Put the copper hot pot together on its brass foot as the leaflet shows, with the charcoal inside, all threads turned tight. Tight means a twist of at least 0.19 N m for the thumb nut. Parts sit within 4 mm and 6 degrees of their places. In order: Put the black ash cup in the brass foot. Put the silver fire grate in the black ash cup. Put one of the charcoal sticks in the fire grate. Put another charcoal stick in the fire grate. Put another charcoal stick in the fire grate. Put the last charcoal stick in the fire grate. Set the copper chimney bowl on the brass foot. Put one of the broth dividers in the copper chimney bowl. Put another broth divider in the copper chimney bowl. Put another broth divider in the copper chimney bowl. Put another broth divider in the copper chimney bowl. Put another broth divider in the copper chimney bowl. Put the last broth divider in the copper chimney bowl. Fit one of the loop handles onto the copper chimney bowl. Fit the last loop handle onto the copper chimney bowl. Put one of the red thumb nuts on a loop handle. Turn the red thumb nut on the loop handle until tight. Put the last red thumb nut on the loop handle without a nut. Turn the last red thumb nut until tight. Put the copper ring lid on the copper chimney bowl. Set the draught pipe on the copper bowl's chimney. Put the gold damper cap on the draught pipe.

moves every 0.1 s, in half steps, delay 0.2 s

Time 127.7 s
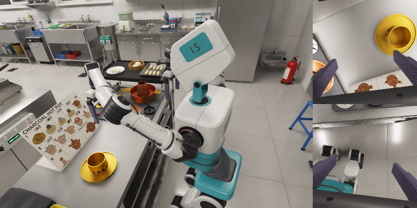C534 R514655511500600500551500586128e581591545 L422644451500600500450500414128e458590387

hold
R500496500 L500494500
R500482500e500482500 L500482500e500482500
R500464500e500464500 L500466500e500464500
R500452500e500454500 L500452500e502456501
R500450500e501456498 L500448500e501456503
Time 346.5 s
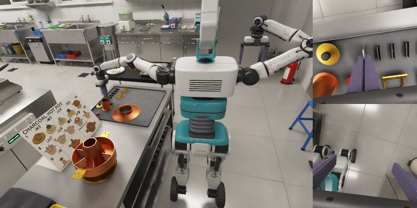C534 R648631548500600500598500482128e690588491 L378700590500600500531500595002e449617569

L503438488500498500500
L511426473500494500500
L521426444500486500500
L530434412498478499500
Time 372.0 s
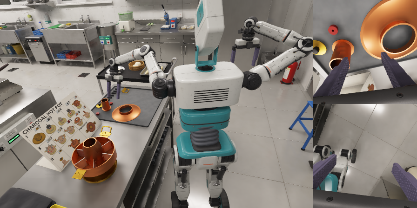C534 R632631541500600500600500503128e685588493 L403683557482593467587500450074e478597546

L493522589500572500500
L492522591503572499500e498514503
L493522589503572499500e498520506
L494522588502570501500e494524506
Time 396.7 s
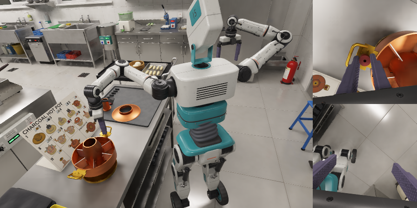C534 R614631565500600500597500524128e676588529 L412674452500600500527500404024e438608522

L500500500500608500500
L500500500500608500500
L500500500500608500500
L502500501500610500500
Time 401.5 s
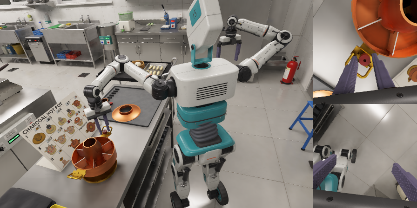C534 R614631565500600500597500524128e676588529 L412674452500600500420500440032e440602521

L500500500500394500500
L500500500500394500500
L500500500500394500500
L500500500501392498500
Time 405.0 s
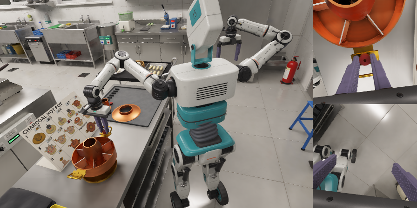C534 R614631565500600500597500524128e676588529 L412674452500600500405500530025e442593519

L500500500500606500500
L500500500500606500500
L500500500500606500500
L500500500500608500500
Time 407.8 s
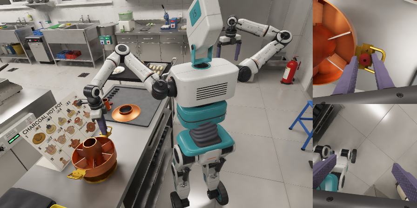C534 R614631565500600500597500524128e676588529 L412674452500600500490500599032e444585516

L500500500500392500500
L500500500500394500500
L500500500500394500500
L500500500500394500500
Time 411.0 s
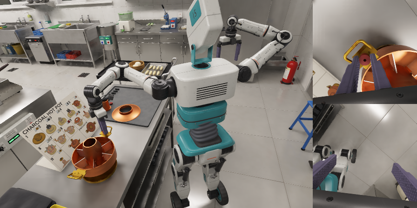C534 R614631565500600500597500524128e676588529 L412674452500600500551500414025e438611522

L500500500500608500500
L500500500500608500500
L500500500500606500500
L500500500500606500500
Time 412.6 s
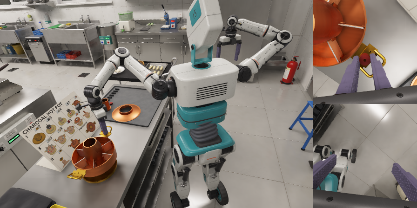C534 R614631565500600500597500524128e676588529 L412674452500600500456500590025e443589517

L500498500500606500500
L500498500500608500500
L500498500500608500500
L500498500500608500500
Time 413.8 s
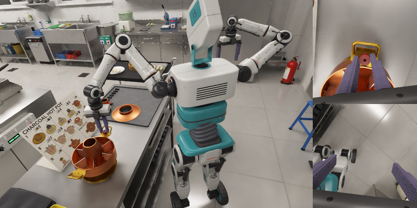C534 R614631565500600500597500524128e676588529 L412674451500600500600500502028e451567502

L502500501500492500500
L502500501500454500500
L500500500500414500500
L500502500500396500500
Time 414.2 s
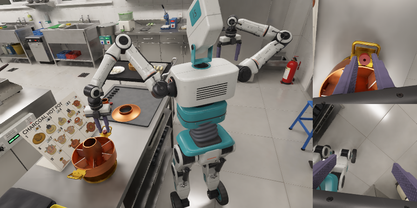C534 R614631564500600500597500524128e676588529 L412674452500600500600500509032e451567502

L498500499500394500500
L500500500500394500500
L500500500500394500500
L500500500500394500500
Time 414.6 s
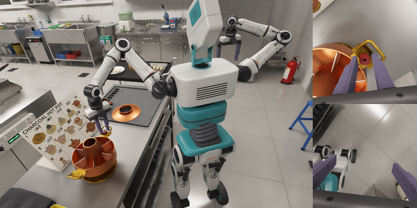C534 R614631565500600500597500524128e676588529 L412674451500600500565500576032e448575510

L500500500500394500500
L500500500500392500500
L500500500500392500500
L500502500500394500500
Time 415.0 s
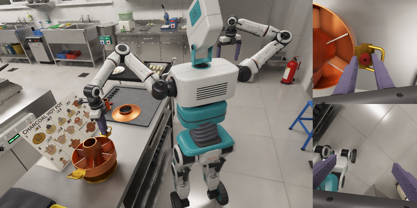C534 R614631565500600500597500524128e676588529 L412674452501600500491500600032e445583515

L500502500502394501500
L500500500500392500500
L500500500500392500500
L500500500500394500500
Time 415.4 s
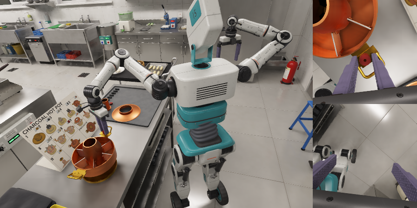C534 R614631565500600500597500524128e676588529 L412674451500600500422500562032e442591518

L500500500500394500500
L500500500500394500500
L500500500500394500500
L500500500500392500500
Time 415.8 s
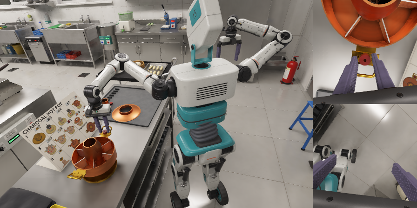C534 R614631565500600500597500524128e676588529 L412674452500600500401500486032e441598520

L500500500500392500500
L500500500500394500500
L500500500500394500500
L500500500500392500500
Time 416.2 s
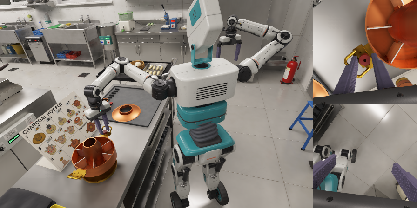C534 R614631565500600500597500524128e676588529 L412674452500600500442500419032e439604522

L500500500502392501500
L500500500502394501500
L500500500501394498500
L500500500501394498500
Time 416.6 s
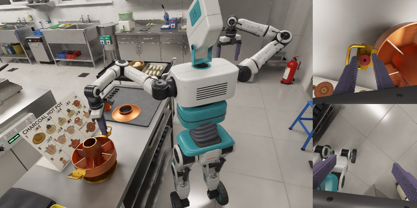C534 R614631565500600500597500524128e676588529 L412674452499600500518500402032e439609522

L500500500500400500500
L500500500500438500500
L500500500500478500500
hold
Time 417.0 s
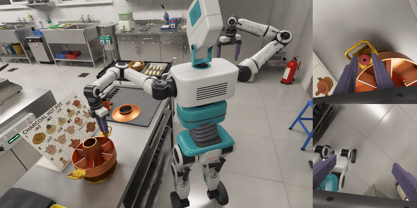C534 R614631565500600500597500524128e676588529 L412674452500600500580500440032e438613522

hold
L500500500500500500468
hold
hold
hold
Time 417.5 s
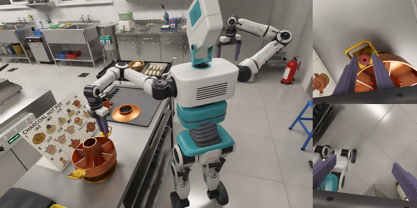C534 R614631565500600500597500524128e676588529 L412674451500600500583500444032e437613522

hold
hold
L500500500500508500500
L500500500500546500500
L500500500500586500500
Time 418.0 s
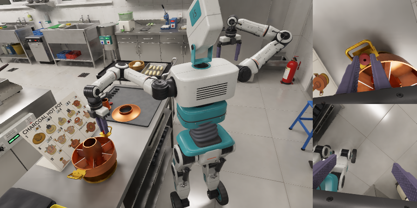C534 R614631565500600500597500524128e676588529 L412674451500600500583500444024e437613522

L500500500500604500500
L500500500500606500500
L500500500500606500500
L500500500500608500500
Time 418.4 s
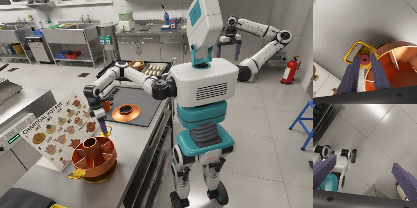C534 R614631565500600500597500524128e676588529 L412674452500600500542500409024e438610522

L500500500500608500500
L500500500500606500500
L501500498500606500500
L501500498500608500500
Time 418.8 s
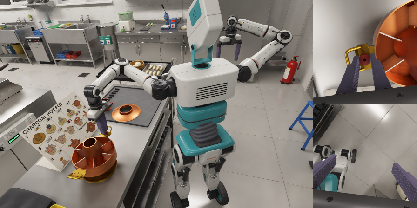C534 R614631565500600500597500524128e676588529 L412674452500600500463500407024e439606522

L501500498500608500500
L500500500500606500500
L500500500500606500500
L500500500500608500500
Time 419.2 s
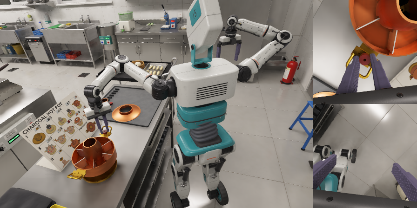C534 R614631565500600500597500524128e676588529 L412674452500600500407500462024e440600521

L501500498500608500500
L501500498500606500500
L500500500500606500500
L500500500500608500500
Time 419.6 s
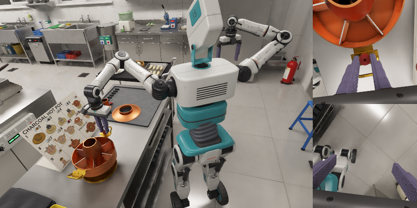C534 R614631565500600500597500524128e676588529 L412674452500600500409500541024e442594519

L500500500500608500500
L500500500500606500500
L500500500500606500500
L500500500500608500500
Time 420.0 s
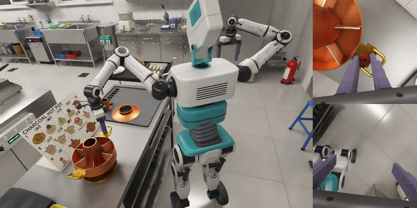C534 R614631565500600500597500524128e676588529 L412674452500600500466500594024e443587517

L500500500500608500500
L500500500500606500500
L500500500500606500500
L500498500500608500500
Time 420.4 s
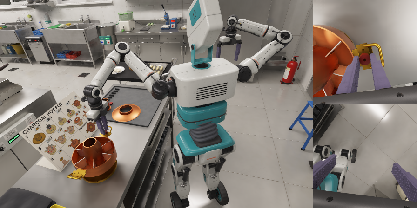C534 R614631565500600500597500524128e676588529 L412674452500600500545500589024e446579513

L500498500500608500500e515464471
L500498500500600500510
L500498500500562500507
hold
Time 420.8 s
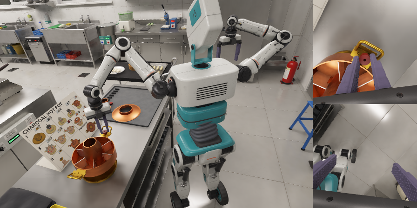C534 R614631565500600500597500524128e676588529 L412674451500600500596500529024e449571506

hold
L500500500500492500500
L500500500500456500500
L500500500500416500500
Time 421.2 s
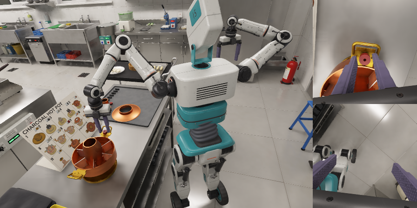C534 R614631565500600500597500524128e676588529 L412674451500600500600500502033e450568504

L499500502500396500500
L500502500502392501500
L500502500502392501500
L500500500500394500500
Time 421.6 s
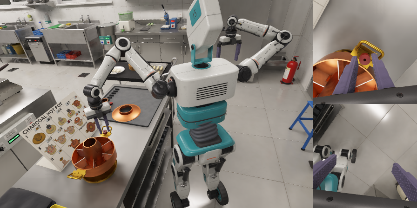C534 R614631565500600500597500524128e676588529 L412674452500600499585500552031e448574509

L500500500500394500500
L500500500500394500500
L501500498500394500500
L500500500500394500500
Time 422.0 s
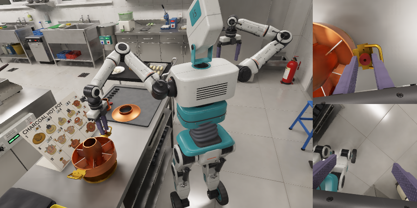C534 R614631565500600500597500524128e676588529 L412674452500600500531500595031e445582515

L500500500500394500500
L500500500500394500500
L500500500500394500500
L500500500500392500500
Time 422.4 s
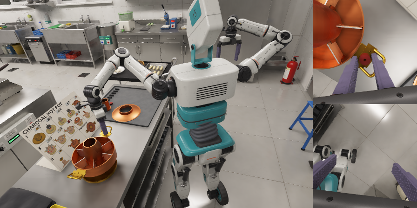C534 R614631565500600500597500524128e676588529 L412674452500600500453500588031e443590518

L500500500500392500500
L500500500500394500500
L500500500500394500500
L500500500500394500500
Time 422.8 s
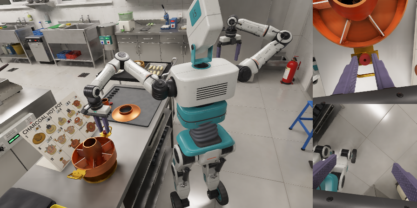C534 R614631565500600500597500524128e676588529 L412674452500600500401500517031e441597520

L500500500500394500500
L500500500500394500500
L500502500500392500500
L500502500500392500500
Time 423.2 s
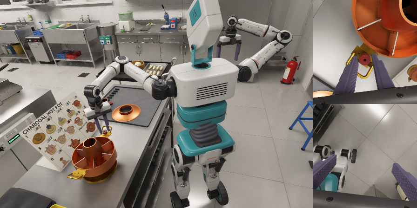C534 R614631565500600500597500524128e676588529 L412674451500600500419500441031e440603522

L500500500502394501500
L500500500502402501500
L500500500501438498500
L500500500500478500500
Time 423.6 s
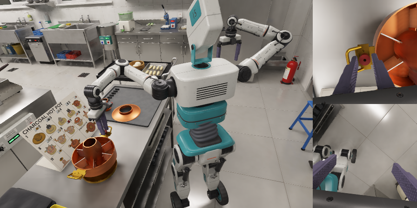C534 R614631565500600500597500524128e676588529 L412674451500600500487500401031e439608522

hold
hold
L500500500500500500468
hold
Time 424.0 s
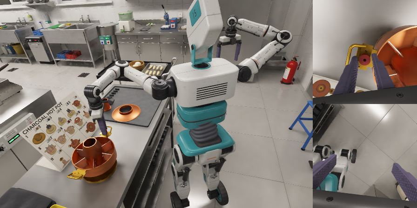C534 R614631565500600500597500524128e676588529 L412674452500600500515500401031e438609522

hold
hold
hold
hold
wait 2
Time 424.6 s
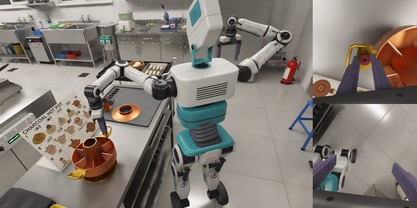C534 R614631565500600500597500524128e676588529 L412674452500600500515500401025e438609522

L500500500500546500500
L500500500500590500500
L500500500500606500500
L500500500500608500500
L500500500500608500500
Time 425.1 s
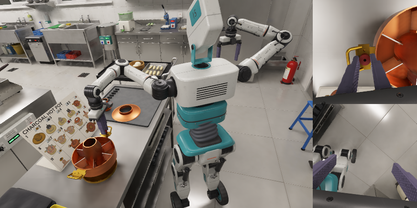C534 R614631565500600500597500524128e676588529 L412674452500600500472500404025e439607522

L500500500500608500500
L500500500500608500500
L500500500500608500500
L500500500500608500500
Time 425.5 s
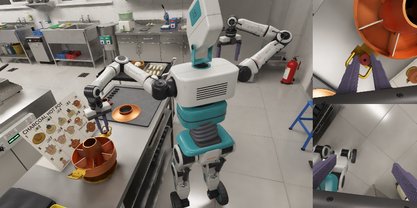C534 R614631565500600500597500524128e676588529 L412674452500600500411500454025e439602521

L500500500500608500500
L500500500500608500500
L500500500500608500500
L500500500500608500500
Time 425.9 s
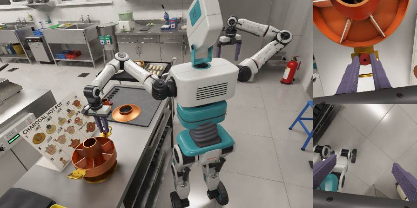C534 R614631565500600500597500524128e676588529 L412674452500600500406500534025e441597520

L500500500500600500500
L500500500500568500500
L500500500500534500500
L500498500500516500500
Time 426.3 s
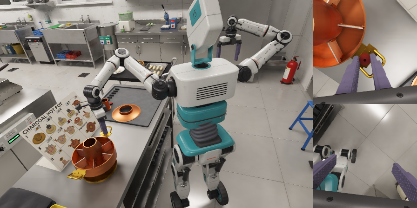C534 R614631565500600500597500524128e676588529 L412674452500600500454500589025e442590518

L500498500500512500500
L500498500500508500500
hold
hold
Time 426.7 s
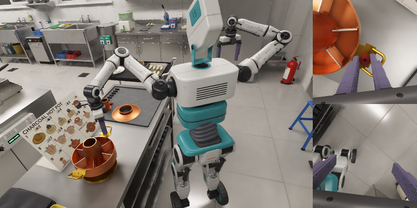C534 R614631565500600500597500524128e676588529 L412674452500600500466500594025e443588517

L500498500500520500500
L500498500500538500500
L500498500500546500500
L500498500500546500500
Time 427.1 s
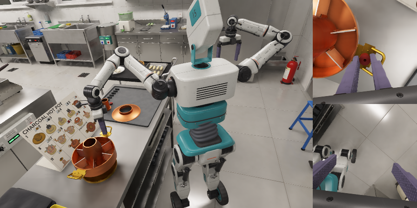C534 R614631565500600500597500524128e676588529 L412674452500600500477500597025e443588517

L500498500500546500500
L500498500500546500500
L500498500500546500500
L500498500500546500500
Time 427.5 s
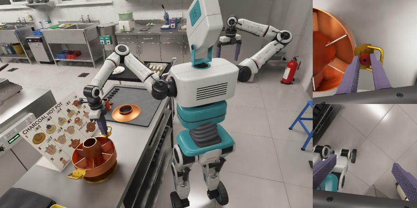C534 R614631565500600500597500524128e676588529 L412674452501600500511500599025e444584516

L500498500500548500500
L500498500500548500500
L500498500500548500500
L500498500500546500500
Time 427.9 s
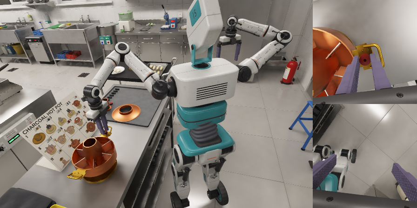C534 R614631565500600500597500524128e676588529 L412674452501600500544500590025e445581514

L501500498500546500500
L498500499502546501500
L498500499500532500500
L498498499499516502500
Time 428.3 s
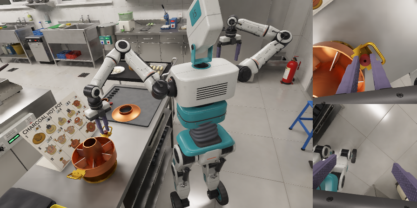C534 R614631565500600500597500524128e676588529 L412674452501600500571500570024e447577512

L497498498499508502500
L497498498500506500500
L497500498500506500500
L497500498499508502500
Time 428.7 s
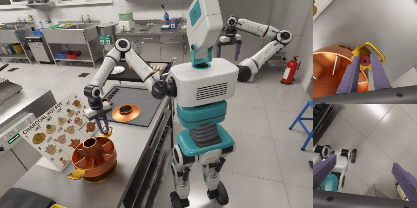C534 R614631565500600500597500524128e676588529 L412674452500600500578500562024e447575510

L497498498499508502500
L497498498499506502500
L497498498499506502500
L497498498499508502500
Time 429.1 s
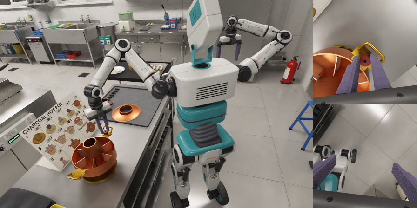C534 R614631565500600500597500524128e676588529 L412674452500600500580500559024e447575510

L496498499500508500500
L496500499500508500500
hold
hold
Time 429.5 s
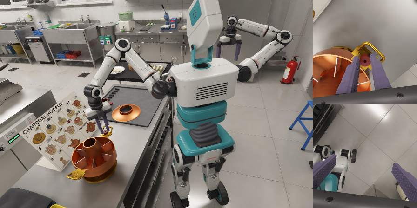C534 R614631565500600500597500524128e676588529 L412674452501600500582499557024e448575510

L497498498499502502510
L497498498499502502507
hold
hold
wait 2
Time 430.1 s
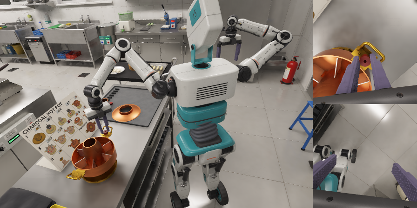C534 R614631565500600500597500524128e676588529 L412674452501600500583500555026e448574509

hold
hold
L500484500
L501464503500498500508
L498448518500492500500
